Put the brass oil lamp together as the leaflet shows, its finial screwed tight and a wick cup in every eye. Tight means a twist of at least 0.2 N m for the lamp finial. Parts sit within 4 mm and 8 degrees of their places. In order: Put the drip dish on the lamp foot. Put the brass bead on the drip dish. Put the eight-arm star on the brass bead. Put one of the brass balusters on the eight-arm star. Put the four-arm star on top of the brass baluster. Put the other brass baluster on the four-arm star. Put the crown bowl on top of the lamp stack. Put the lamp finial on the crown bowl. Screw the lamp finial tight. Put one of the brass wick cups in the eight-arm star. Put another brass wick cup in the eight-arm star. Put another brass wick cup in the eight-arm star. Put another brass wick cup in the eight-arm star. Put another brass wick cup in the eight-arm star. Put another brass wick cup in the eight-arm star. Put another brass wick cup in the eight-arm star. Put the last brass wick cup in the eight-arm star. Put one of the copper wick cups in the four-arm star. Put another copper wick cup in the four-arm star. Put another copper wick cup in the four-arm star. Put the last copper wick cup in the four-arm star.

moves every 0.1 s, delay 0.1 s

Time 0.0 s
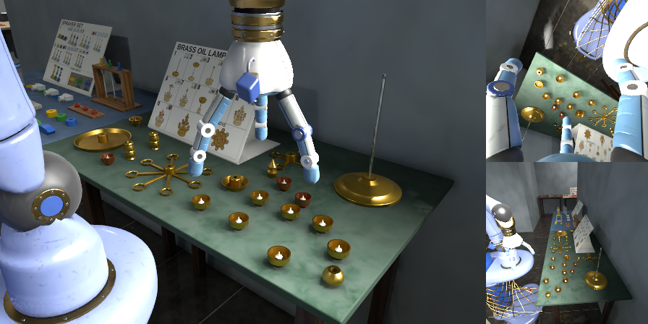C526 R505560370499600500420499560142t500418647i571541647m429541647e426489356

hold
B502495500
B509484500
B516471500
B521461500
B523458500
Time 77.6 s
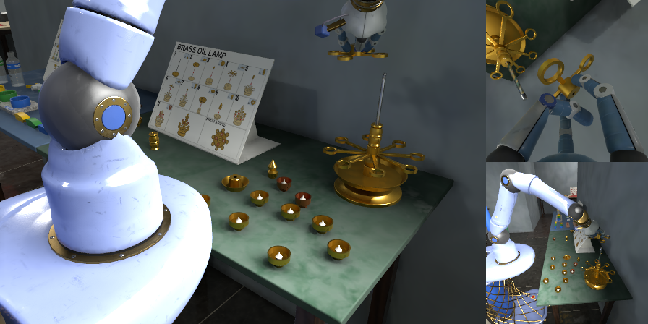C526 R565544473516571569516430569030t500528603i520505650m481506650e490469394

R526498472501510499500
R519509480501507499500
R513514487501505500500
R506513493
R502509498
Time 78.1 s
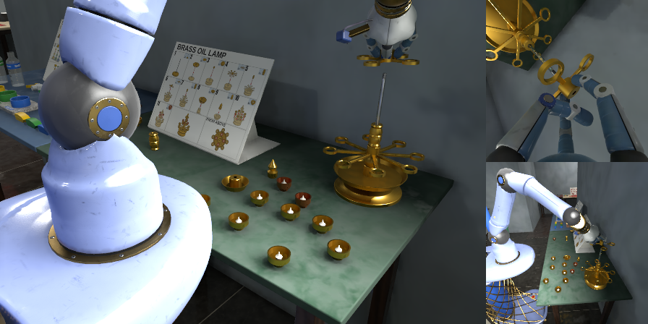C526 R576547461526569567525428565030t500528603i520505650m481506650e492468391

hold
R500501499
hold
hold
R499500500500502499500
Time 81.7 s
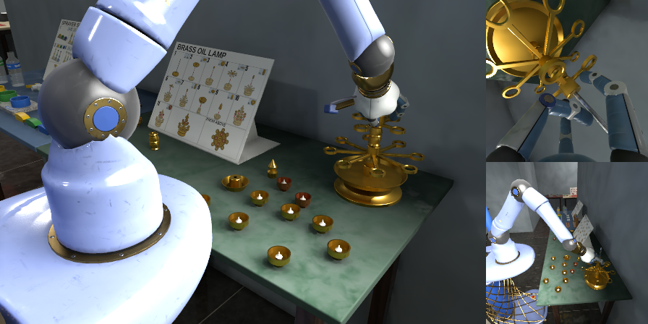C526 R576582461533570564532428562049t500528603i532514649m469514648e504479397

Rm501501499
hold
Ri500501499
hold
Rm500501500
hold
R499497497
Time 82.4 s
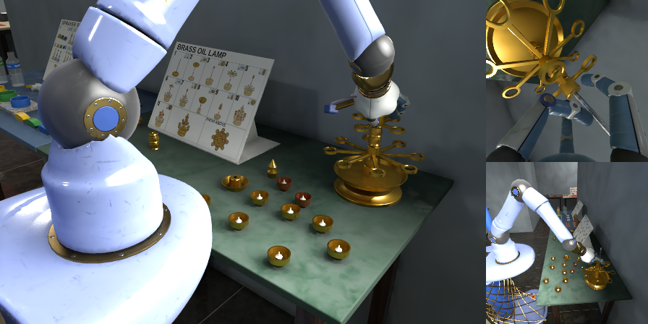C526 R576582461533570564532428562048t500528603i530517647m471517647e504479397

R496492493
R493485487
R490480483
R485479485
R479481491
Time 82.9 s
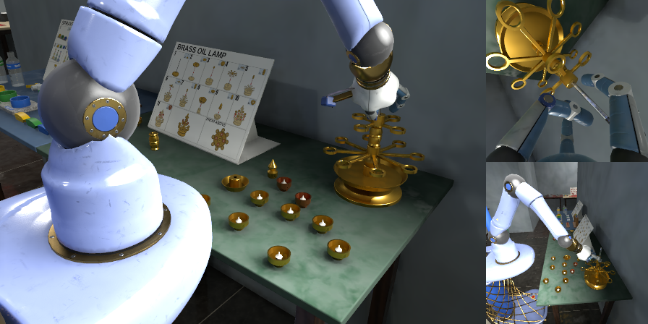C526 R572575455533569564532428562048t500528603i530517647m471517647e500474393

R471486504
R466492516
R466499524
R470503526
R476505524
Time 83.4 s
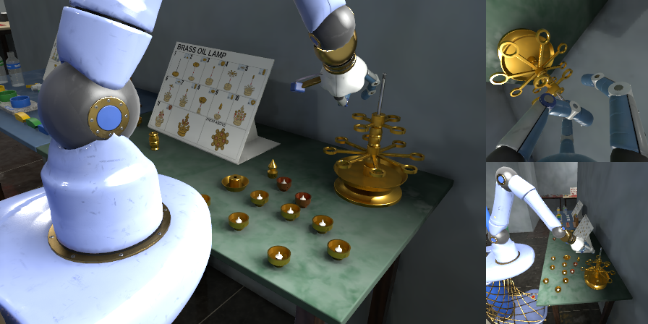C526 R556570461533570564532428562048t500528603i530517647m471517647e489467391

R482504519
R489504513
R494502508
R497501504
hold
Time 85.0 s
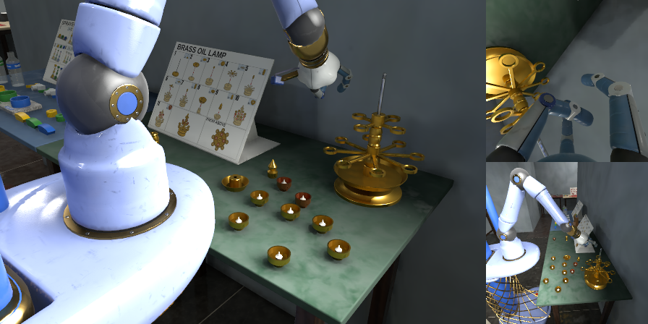C526 R550572480533570564532428562048t500528603i530517647m471517647e487467407

hold
hold
hold
R495501502500499500500t500476530i493496500m507496500
R488502505499496501500t500446544i495497500m505497500
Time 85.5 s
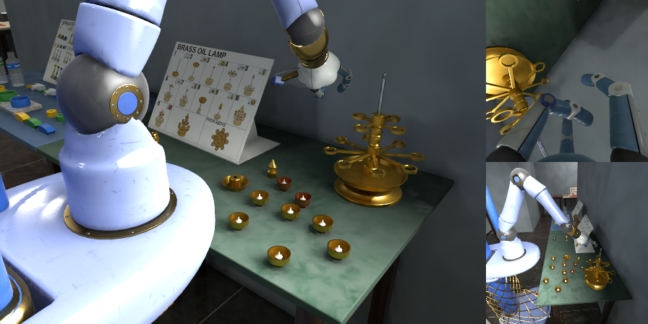C526 R550572480533570564532428562048t500528604i530517647m471517647e487467407

R477503509496488501500t500449537
R468505513494478502500t500466516
R463506516492469502500t500487504e504504505
R461507517489463502500t500495501
R455508518486458500500
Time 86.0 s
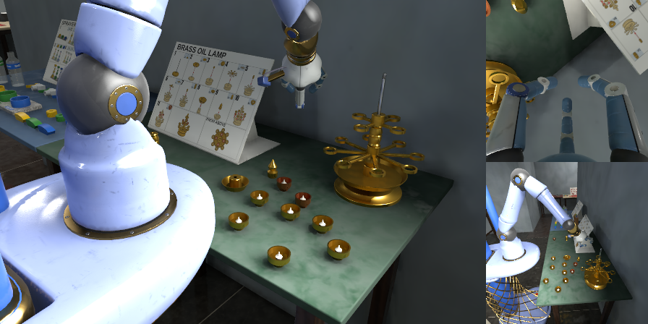C526 R534574487508576564507435576040t500474647i525514647m476514647e487468407

R451509520485454498500
R448509522486453495500
R445510524487453493500
R443509524488455492500
R444509524490457491500e479518534
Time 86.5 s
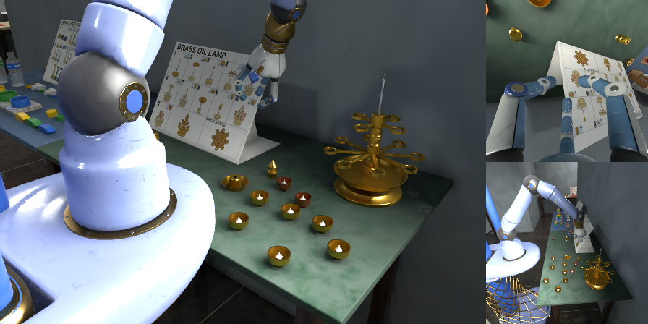C526 R505580497472590532439457566041t500472647i525514647m476514647e485475421

R445509523493459490500e475517531
R445509523495461489500e473517528
R446510522497463489500e472516525
R446510522499464489500e470516522
R446511522500464489500e468517520
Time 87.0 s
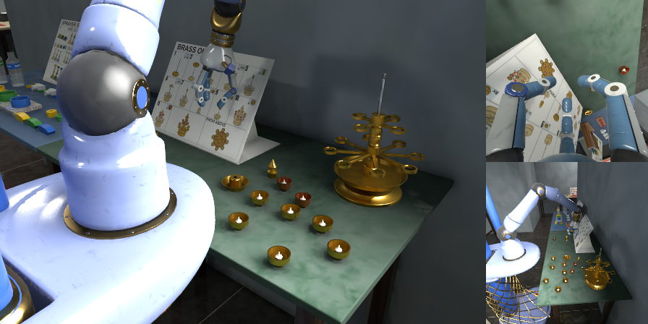C526 R476585508478598502403478508041t500472647i525514647m476514647e472484437

R445512521502464489500e467518518
R444515521503466490500e466518516
R444517521504470492500e466521515
R449520520504477494500
R456523517503484496500
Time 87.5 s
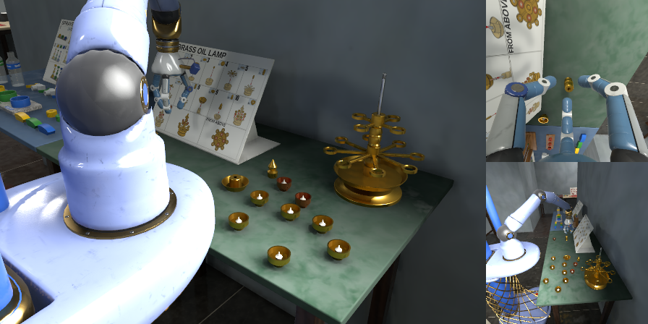C526 R448593520496600498414496449041t500472647i525514647m476514647e454494447

R467524512502491498500
R478524508502495499500
R489520504
R496514502
R499507501
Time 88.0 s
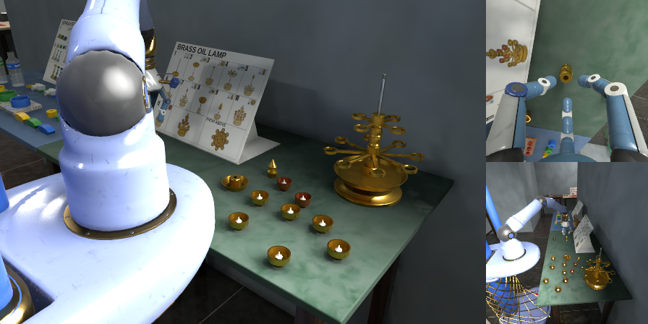C526 R435605525500600500422500438041t500472647i525514647m476514647e445506452

hold
R501500499
hold
hold
R501502500
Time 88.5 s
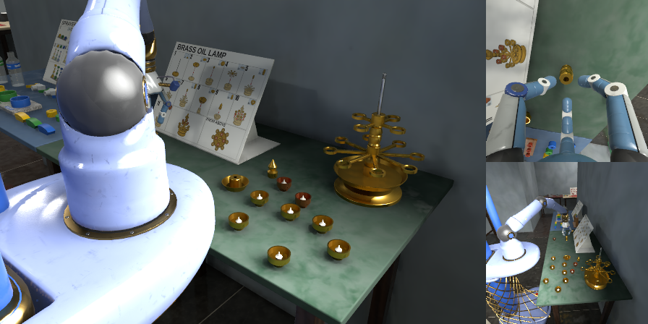C526 R435606525500600500421500438041t500472647i525514647m476514647e445507452

R501506501
R502512501
R502518501
R502519500
R501517500
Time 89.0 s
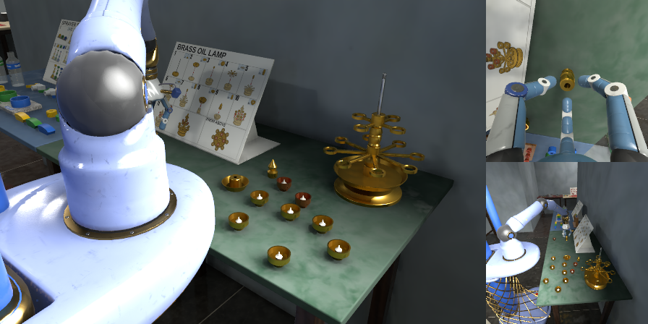C526 R435612525500600500421500438041t500472647i525514647m476514647e446510454

R500512500
R499508500
hold
hold
Rt500501500i499500500m502499500
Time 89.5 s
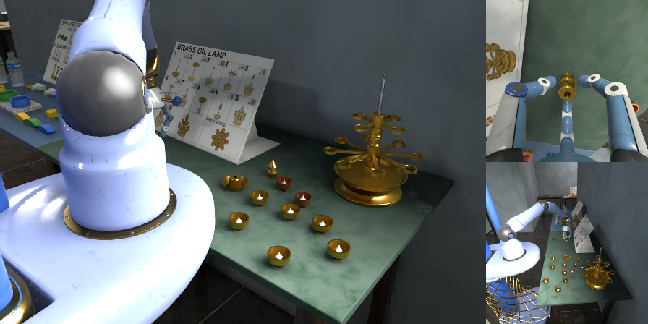C526 R435617525500600500421500438041t500472647i525514647m476514647e446514455

R501500500t500505500i496498500m505497500
hold
Rt500505500i496498500m505497500
Rt500505500i496498500m505497500
Rt500505500i496498500m505497500
Rt500505500i496497500m501499499
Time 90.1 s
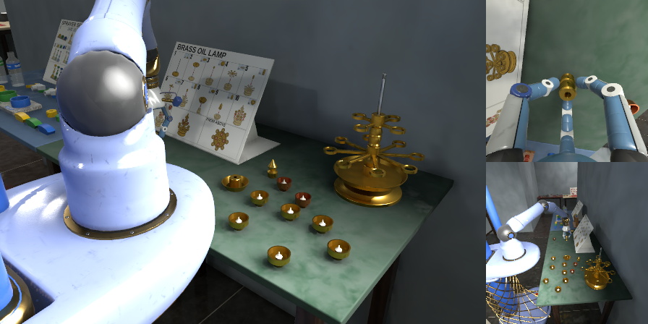C526 R435617525500600500421500438029t500478647i520512647m481511647e446514455

Rt500501500i496497500m500500499
Rt500505498i494496497m509495496
Rt500512494i485491492m518490491
Rt500516492i481489489m522487488
R500496499i481490489m520489489
R500490499
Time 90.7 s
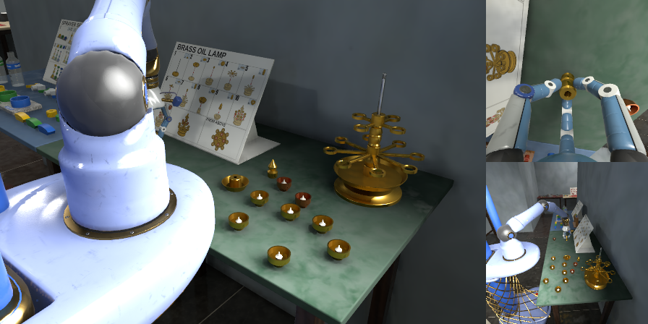C526 R435617525500600500421500438022t500482646i517509647m484509646e446514455

R503479498m518490490
R509469496
R520462492500502500500t500516492i479489487m521489488
R531459486500504500500t500518491i477487485m523488486
R540460482499506500500t500520490i474485483m526487484e516463481
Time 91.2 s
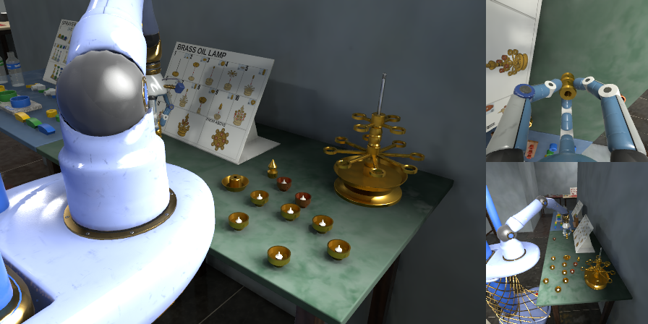C526 R439605523500600501421500439021t500482646i517510646m484508646e448504451

R545462481499508500500t500520489m526487483
R547464480499510500500i474485482
R548466479499512500500
R549467479499512500500
R549469479499513500500
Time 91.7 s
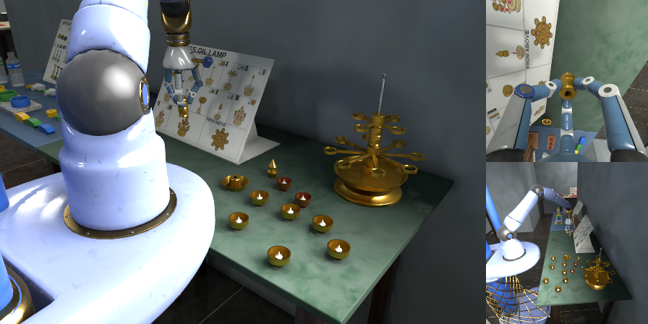C526 R463585513499600501412500453020t500483646i517510646m485508646e459486440

R550470478499513500500
R550470478499513499500
R550470478499513499500e512486482
R550471478500513500500e511489484
R550472478500512500500
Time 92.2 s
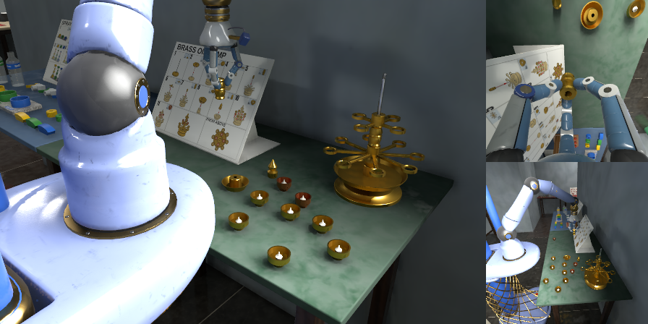C526 R489569502500600500403500475020t500483646i517510646m485508646e467476429

R550473478499512500500
R550473478499513500500
R551473478499513500500
R551474478500512499500m526488484
R551475477500512499500
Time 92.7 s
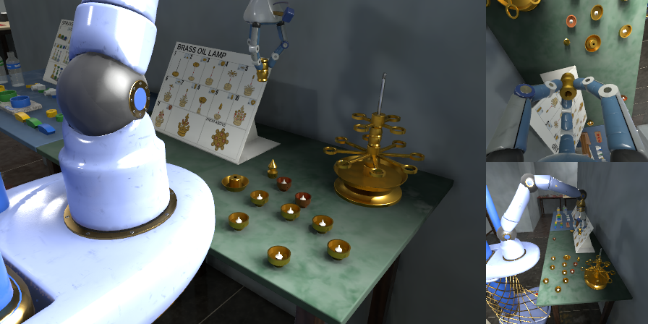C526 R516555490499600500400499498020t500483646i517510646m485508646e476472422

R550476477500513500500
R551477477499513500500
R552478477499512500500
R552479477500512500500
R553482477500511499500
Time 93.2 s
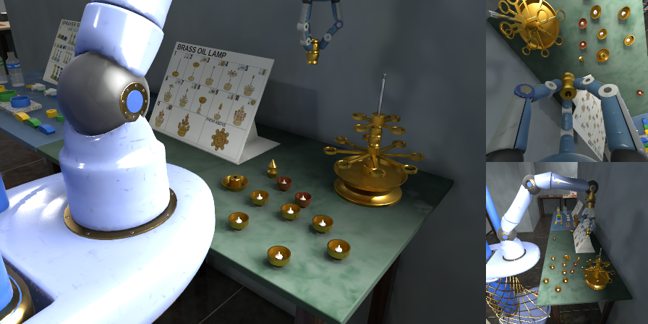C526 R543542478499600500402499521020t500483646i517510646m485509646e487475420

R553485477500509499500
R549491479500507500500
R544497480500505500500
R535506485500503499500
R524514490
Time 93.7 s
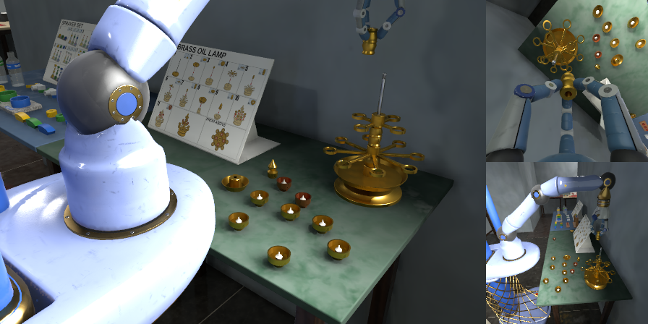C526 R570536467499600500407499536020t500483646i517510646m485509646e505487420

R512515495
R504512498
R500506499
R500502500t500519490i473485481m526489484
hold
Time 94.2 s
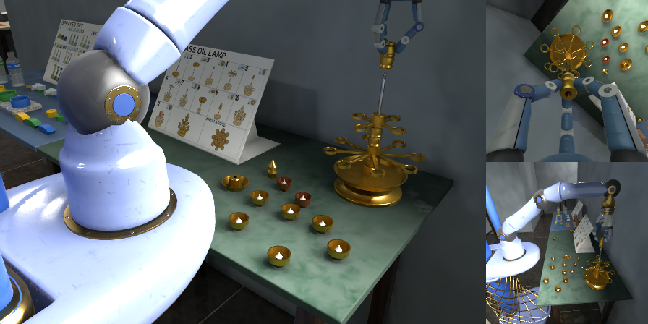C526 R577542464500600500407500537020t500483646i517510646m485509646e509490420

hold
R500500500
R500502501
R500505501
R500507501e498501505
R500507500
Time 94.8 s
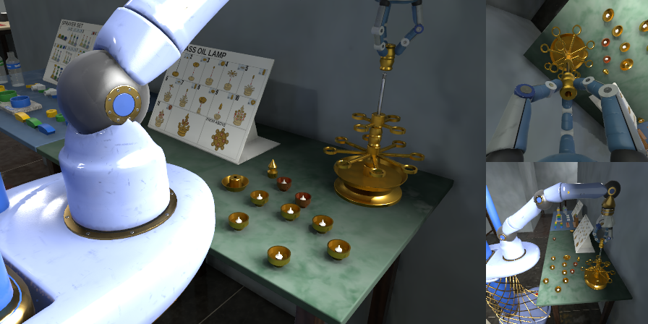C526 R577544464500600500407500537020t500483646i517510646m485509646e509491420

R500507500
R500505500
R501503500
hold
hold
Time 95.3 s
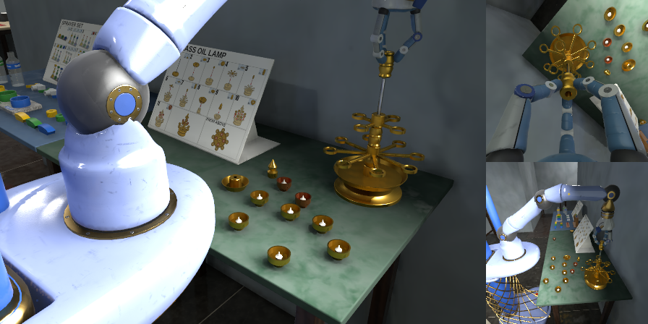C526 R578547464500600500407500537020t500483646i517510646m485509646e508491421

hold
hold
R500504500
R500510500
R500519501
R500526501
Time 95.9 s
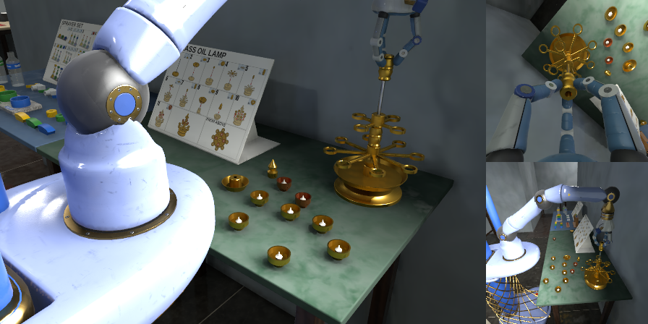C526 R578550464500600500407500537020t500483646i517510646m485509646e508491421

R500530500
R500529500
R500524500
R500519500
R500512500
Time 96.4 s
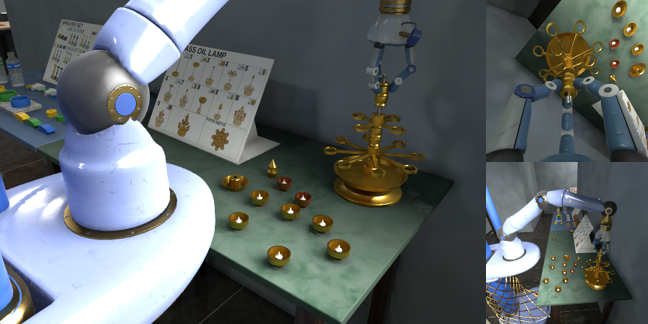C526 R578564464500600500407500537020t500483646i517510646m485509646e508492423

R500507500
R500503500
hold
Ri472485480m526489485
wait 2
R500500500t500514493i478488486m520492489
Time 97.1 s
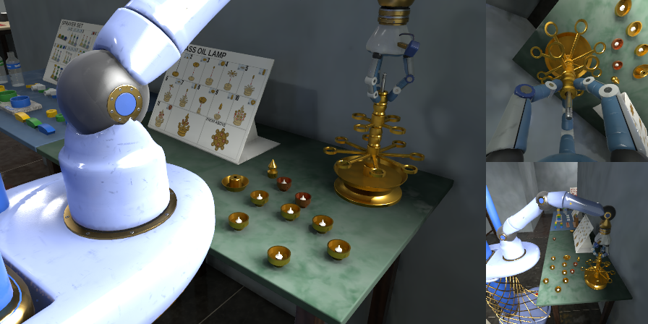C526 R578568464500600500407500537021t500483646i517510646m485509646e508492423

Rt500505498i492496496m507497497
Rt500499500i501500500m499500500
Rt500499500i501500500m499501500
Rt500498500i501501500m499501500
Rt500498500i501501500m498501500
Rt500494500i504503500m494503500
Rt500492500i506504500m493504500
Ri504502500m494503500
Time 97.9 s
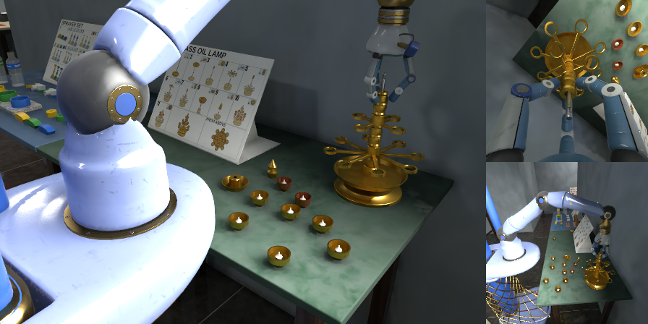C526 R578568464500600500407500537031t500477646i522513647m480512647e508492423

hold
R500499500
R500494500
R500487500
R500475500
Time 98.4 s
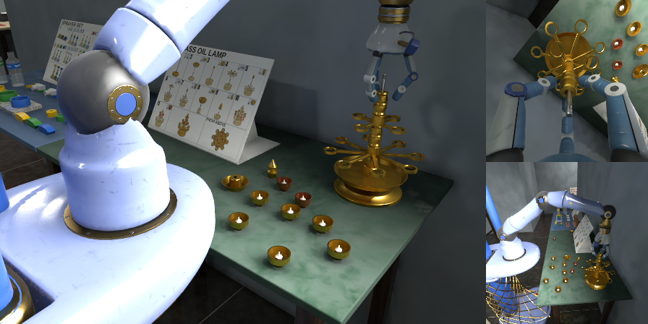C526 R578567465500600500407500537040t500472646i525514647m476514647e508492423

R499465499
R495460499
R489462500
R478474502
R467488502
